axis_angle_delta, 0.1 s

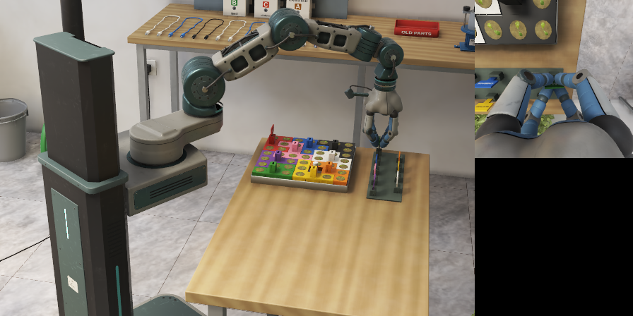R 639 -287 851, 0 0 -100, 98 -18 0, 8, tips 0 -14 158, 15 0 158, 0 13 158, -14 0 158. Base. Camera -1010 -1463 1740, 61 66 -43, 73 -68 1

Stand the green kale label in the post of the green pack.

position: 0.0 0.0 0.5; gripper: 0.0; thumb: 0.0 1.1 -0.5; index: -1.3 0.0 -0.7; middle: 0.0 -1.4 -0.8; ring: 1.6 0.0 -0.8
base: 0.0 0.0 0.0
